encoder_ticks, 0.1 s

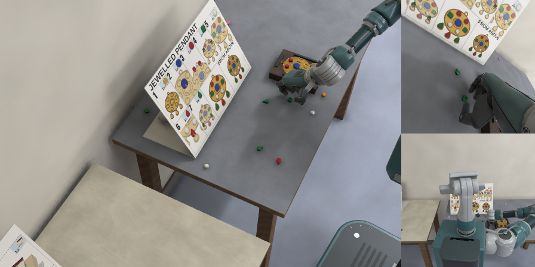R joints 95 51 -119 123 38 -66 96, 495 -140 11, -1 0 -100, 99 -11 -1, 15, tips 18 25 106, 17 68 108, 7 43 74, -9 40 66, -21 39 60. Torso joints 625. Base. Camera 42 974 1471, 35 -46 -81, -83 -56 -3
3127,2627,696,3449,2484,1292,3143,15,18,25,106,17,68,108,7,43,74,-9,40,66,-21,39,60,625,0,0,2048

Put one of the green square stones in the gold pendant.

3123,2627,695,3445,2480,1295,3143,15,18,25,106,17,68,107,6,44,74,-9,40,66,-21,39,59,625,0,0,2048
